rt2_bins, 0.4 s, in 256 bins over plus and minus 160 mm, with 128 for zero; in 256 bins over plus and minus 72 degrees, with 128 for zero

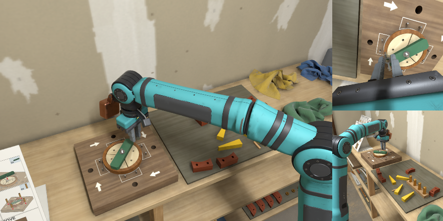R 460 580 994, 1 0 -100, -71 70 -1, 18. Camera -212 538 1710, 74 -8 -67, -11 -99 -1

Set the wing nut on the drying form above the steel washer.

0 115 154 121 128 128 127 254
